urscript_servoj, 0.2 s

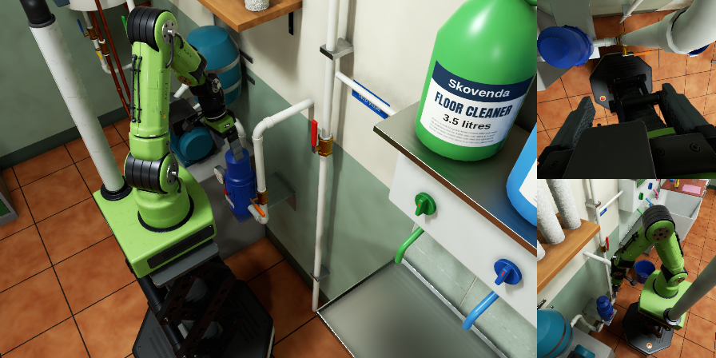R joints -40 21 -8 138 11 22 25, 276 95 425, 9 -20 -98, 6 -98 20, 94. Torso joints 305. Camera -140 -805 1371, 35 57 -74, 83 -56 -5
servoj([-0.6938, 0.3667, -0.1321, 2.4083, 0.1854, 0.3902, 0.4288])
rq_move(0)
set_torso([0.305])

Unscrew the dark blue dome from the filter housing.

servoj([-0.6906, 0.4724, -0.1226, 2.2801, 0.0997, 0.4219, 0.6184])
rq_move(52)
